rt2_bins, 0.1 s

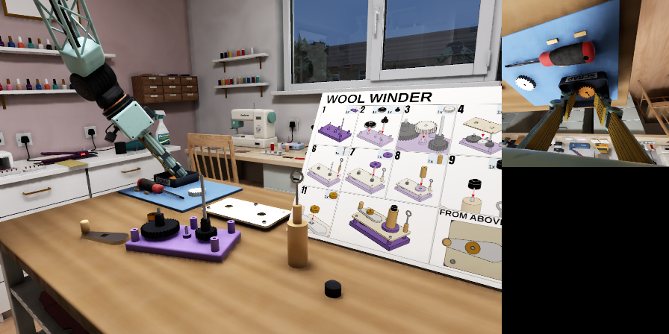R 939 403 46, 49 -29 -82, 51 86 0, 49. Base. Camera 208 -296 270, 84 49 -22, 50 -87 -4

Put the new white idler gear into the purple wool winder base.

0 121 114 137 128 128 118 184 128 128 128
